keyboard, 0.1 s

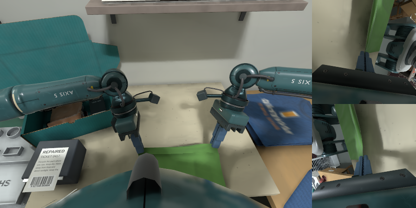R 180 421 221, -21 87 -44, -5 44 90, 2. L -49 424 206, 26 88 -41, 6 -43 -90, 2. Base. Head -3 48. Camera 497, 0 74 67, 100 0 0

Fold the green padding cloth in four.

R> a1 w8 i1 L> w7 i1 x1
